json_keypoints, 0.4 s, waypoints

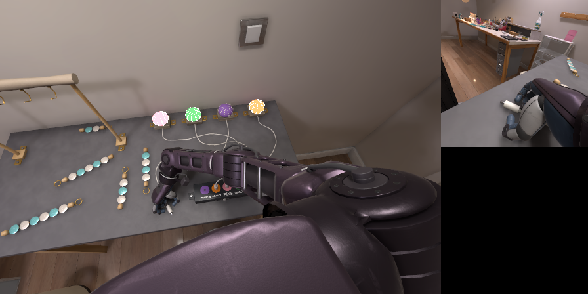R 317 79 798, -45 -7 -89, -16 99 0, 16, tips 14 20 90, 14 59 91, 5 36 62, -8 33 55, -18 33 50. Base. Head -24 62. Camera 110 -27 1531, 43 -19 -88, -40 -91 0
{"arm": {"points": [371.5, 87.8, 905.2, 320.2, 61.5, 798.5, 314.4, 96.8, 798.5], "thumb": [13.9, 19.5, 90.5], "index": [14.3, 59.5, 91.4], "middle": [5.1, 36.5, 62.5], "ring": [-8.4, 33.5, 55.3], "little": [-17.6, 32.8, 50.1]}, "base": [0.0, 0.0, 0.000], "head": [-0.417, 1.075]}

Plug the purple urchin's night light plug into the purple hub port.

{"arm": {"points": [371.5, 87.4, 904.8, 319.8, 64.9, 798.0, 315.2, 92.6, 798.0], "thumb": [14.2, 24.8, 90.4], "index": [14.3, 54.5, 91.4], "middle": [5.4, 36.3, 62.3], "ring": [-8.5, 33.3, 55.3], "little": [-17.9, 32.8, 48.6]}, "base": [0.0, 0.2, 0.000], "head": [-0.416, 1.070]}
